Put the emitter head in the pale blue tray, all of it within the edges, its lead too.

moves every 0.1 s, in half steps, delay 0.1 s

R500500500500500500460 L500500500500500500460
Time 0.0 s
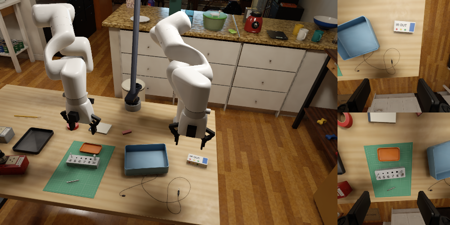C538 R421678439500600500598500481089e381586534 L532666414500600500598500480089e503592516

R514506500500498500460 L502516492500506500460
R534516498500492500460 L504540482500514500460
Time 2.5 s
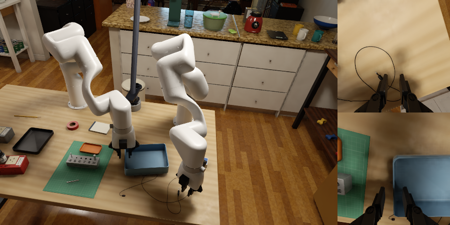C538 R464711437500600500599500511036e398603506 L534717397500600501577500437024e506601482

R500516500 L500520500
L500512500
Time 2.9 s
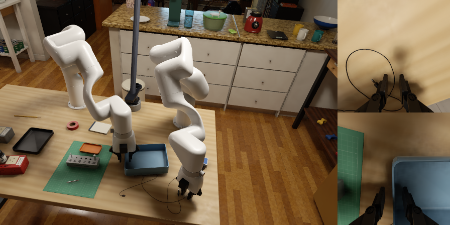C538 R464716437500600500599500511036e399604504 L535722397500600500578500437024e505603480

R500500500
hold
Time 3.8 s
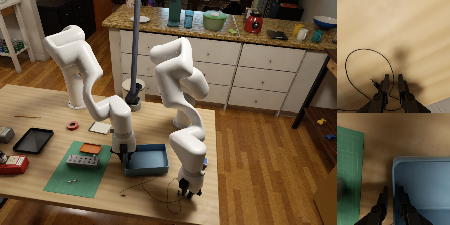C538 R463716437500600500599500511019e399604504 L535722397500600500578500437015e505604479

hold
hold
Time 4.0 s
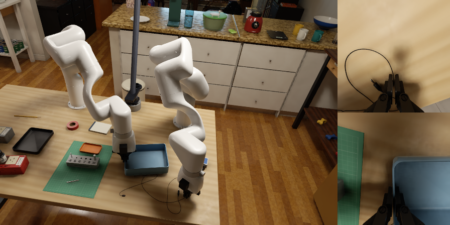C538 R463716437500600500599500511003e399604504 L535722397500600500578500437000e505604480

hold
R500494500500500498500 L498490502
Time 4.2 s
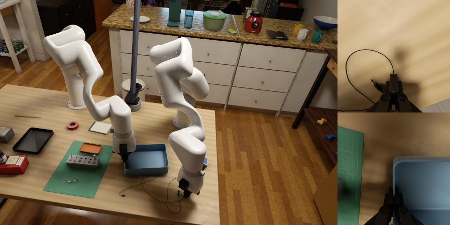C538 R463716437500600500599500511002e399604504 L535722397500600500578500437000e505603480

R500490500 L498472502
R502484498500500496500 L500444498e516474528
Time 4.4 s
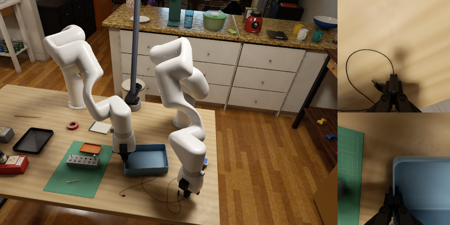C538 R463716437500600500599500511002e399604504 L535722397500600500578500437000e505603480

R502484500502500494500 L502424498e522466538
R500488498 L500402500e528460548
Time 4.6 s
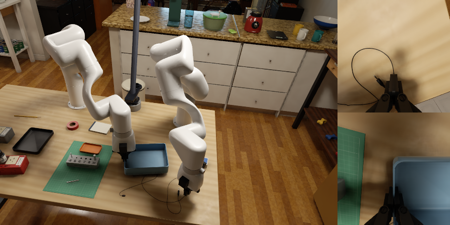C538 R463715437501600500599499511002e399604505 L535717397500600500578500437000e506601482

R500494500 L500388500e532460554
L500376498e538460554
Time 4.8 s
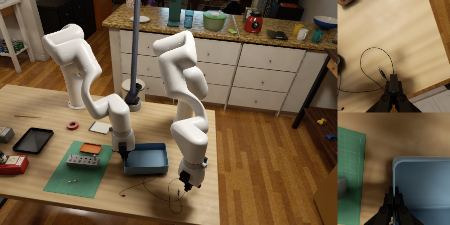C538 R463714437502600500599498511003e398603505 L535711397500600500578500437000e508597487

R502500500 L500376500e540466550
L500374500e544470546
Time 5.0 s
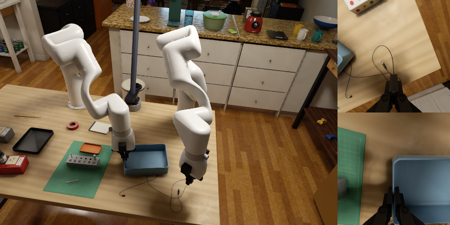C538 R464713437503600501599497511006e398603505 L535697397500600499578500437000e512593492

L502376500e544476538
L500376500e544480532
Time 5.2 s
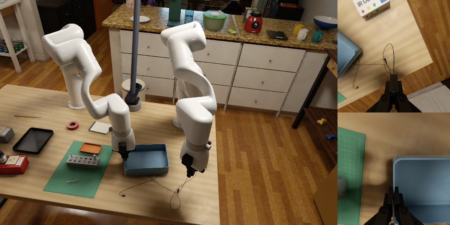C538 R464714437503600501599497511003e398603505 L534687397500600499578500437000e517590497

L500374500e538486526
L502374500e532490518
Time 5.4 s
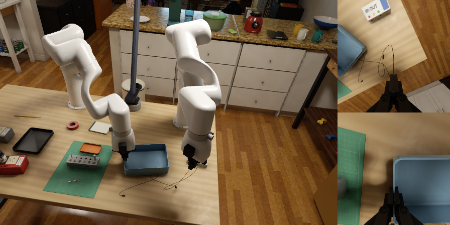C538 R464714437503600501599497511002e398603505 L534673397500600499578500437000e522588501

L500374500e522494510
L500380502e510498502
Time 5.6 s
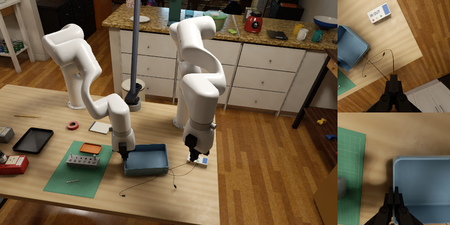C538 R464714437503600501599497511002e398603505 L535661397500600499578500437000e525586503

L500390502e498502494
L500410502e490504490
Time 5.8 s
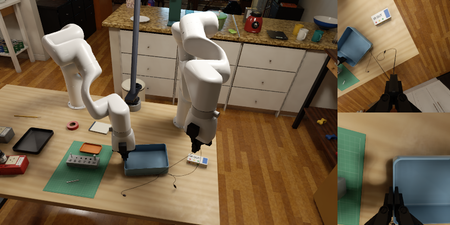C538 R464714437503600501599497511002e398603505 L535649397500600499578500437000e527586504

L498432502e488504488
L498462502
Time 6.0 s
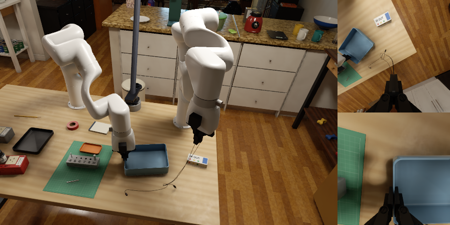C538 R464714437503600501599497511002e398603505 L535641397500600499578500437000e527586503

hold
hold
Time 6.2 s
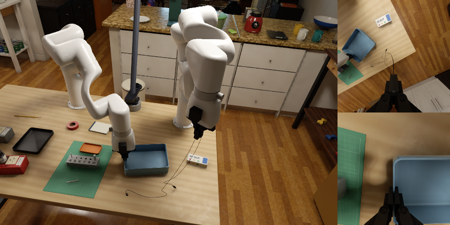C538 R464714437503600501599497511002e398603505 L534635397500600500578500437000e526587502

hold
hold
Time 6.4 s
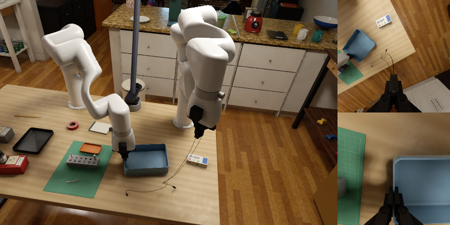C538 R464714437503600501599497511002e398603505 L535635397500600500578500437000e525587502

hold
hold
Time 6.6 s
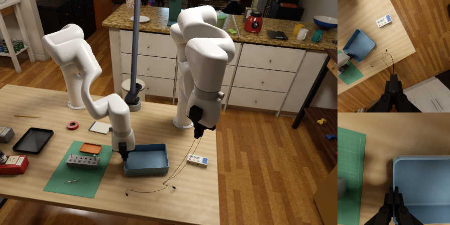C538 R464714437503600501599497511002e398603505 L535635397500600500578500437000e525587502

hold
hold
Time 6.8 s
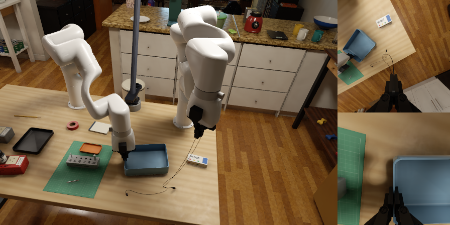C538 R464714437503600501599497511002e398603505 L535635397500600500578500437000e525587502

hold
hold
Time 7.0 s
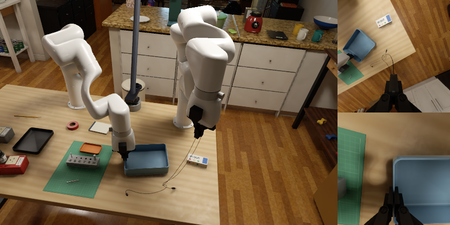C538 R464714437503600501599497511002e398603505 L535635397500600500578500437000e525587502

hold
hold
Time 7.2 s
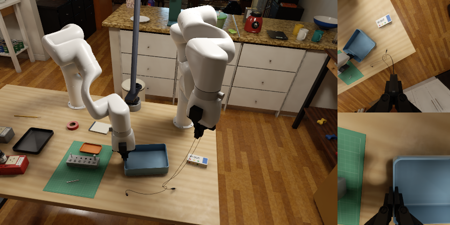C538 R464714437503600501599497511002e398603505 L535635397500600500578500437000e525587502

hold
hold
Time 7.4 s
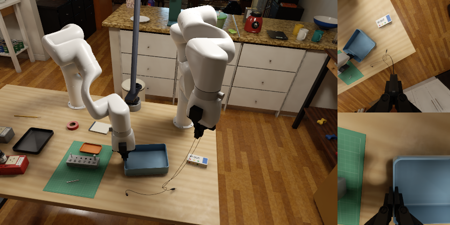C538 R464714437503600501599497511002e398603505 L535635397500600500578500437000e525587502

hold
hold
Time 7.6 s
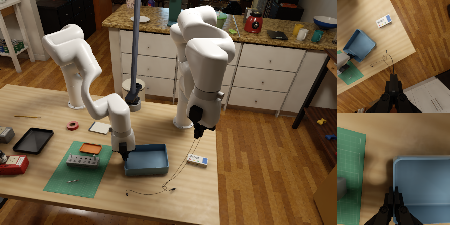C538 R464714437503600501599497511002e398603505 L535635397500600500578500437000e525587502

hold
hold
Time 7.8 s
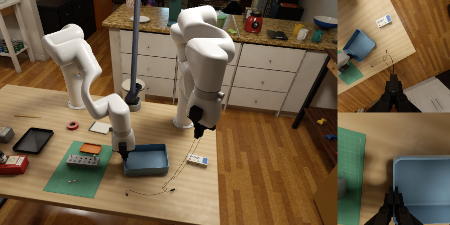C538 R464714437503600501599497511002e398603505 L535635397500600500578500437000e525587502

hold
hold
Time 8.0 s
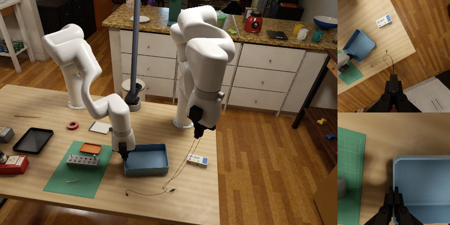C538 R464714437503600501599497511002e398603505 L535635397500600500578500437000e525587502

hold
hold
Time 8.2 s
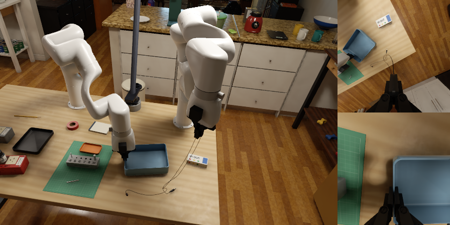C538 R464714437503600501599497511002e398603505 L535635397500600500578500437000e525587502

hold
hold
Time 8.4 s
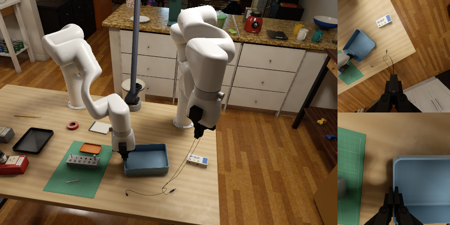C538 R464714437503600501599497511002e398603505 L535635397500600500578500437000e525587502

hold
hold
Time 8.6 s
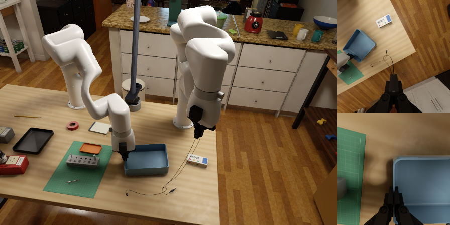C538 R464714437503600501599497511002e398603505 L535635397500600500578500437000e525587502

hold
hold
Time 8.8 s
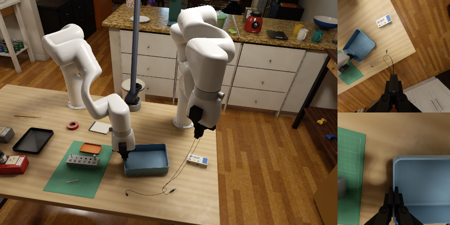C538 R464714437503600501599497511002e398603505 L535635397500600500578500437000e525587502

hold
hold
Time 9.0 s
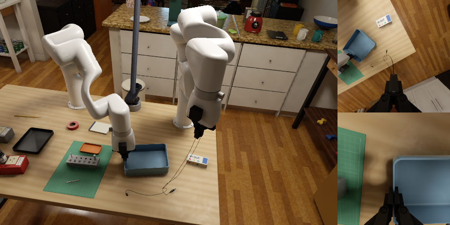C538 R464714437503600501599497511002e398603505 L535635397500600500578500437000e525587502

hold
hold
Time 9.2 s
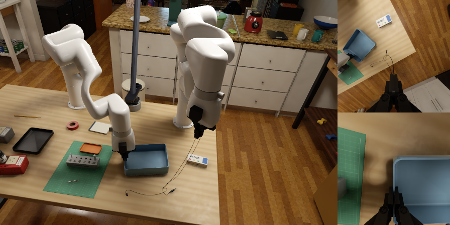C538 R464714437503600501599497511002e398603505 L535635397500600500578500437000e525587502

hold
hold
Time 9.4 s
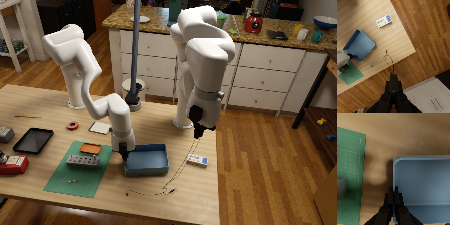C538 R464714437503600501599497511002e398603505 L535635397500600500578500437000e525587502

hold
hold
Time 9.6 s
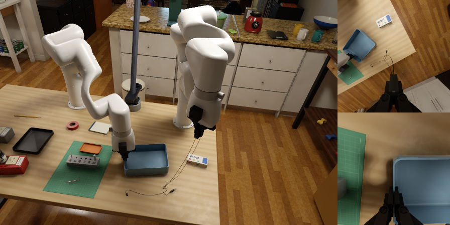C538 R464714437503600501599497511002e398603505 L535635397500600500578500437000e525587502

R500502500 L496498502
R500508500498500502500 L480496516496504500500e502494528
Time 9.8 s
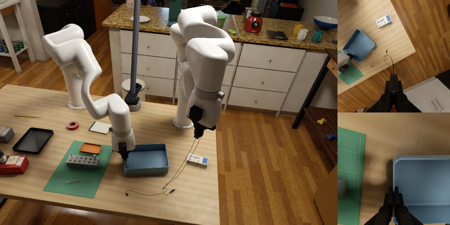C538 R464714437503600501599497511002e398603505 L535635397500600500578500437000e525587502

R500516500498500506524 L460494532492508502500e468496550
R498518500 L442492548484514506500e416510576
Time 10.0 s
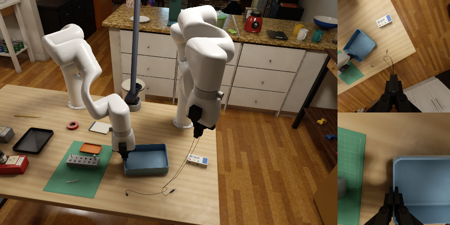C538 R464714437502600501599498511002e398603505 L533634398500600499577500436000e525586503

R496520502 L432486560476518510500
R500502498 L426482568470522512500
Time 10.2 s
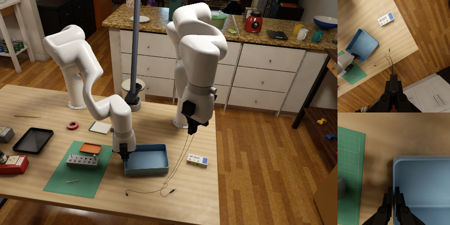C538 R463716437500600501599500511010e399605504 L528634402498600495574498433000e518587510

R502492498 L424482572466524514500
R500480500 L418484574466528514500
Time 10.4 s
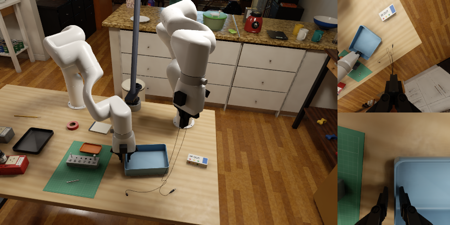C538 R463716437500600500599500511027e399605504 L521633409494599485570494428000e508590521

R498458500 L420486574466528514500
R500430500 L424490570468526512500e470562614
